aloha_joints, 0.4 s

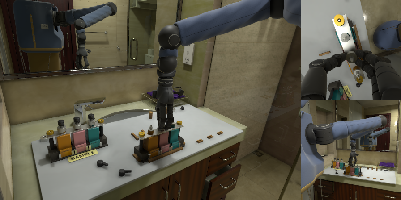R joints 111 49 -124 113 -68 7 1, 689 -319 946, -2 2 -100, -87 50 3, 24, tips 0 -24 176, 15 22 178, -15 22 178. Torso joints 733. Base. Camera 192 242 1348, 67 -65 -37, -68 -73 6
[1.939, 0.849, -2.165, 1.974, -1.190, 0.125, 0.023, 0.16, 0.000, -0.024, 0.176, 0.015, 0.022, 0.178, -0.015, 0.022, 0.178, 0.733, 0.000, 0.000, 0.000]

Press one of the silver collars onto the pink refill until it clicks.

[1.946, 0.852, -2.163, 1.976, -1.196, 0.131, 0.019, 0.24, 0.000, -0.033, 0.176, 0.015, 0.032, 0.178, -0.015, 0.032, 0.178, 0.733, 0.000, 0.000, 0.000]
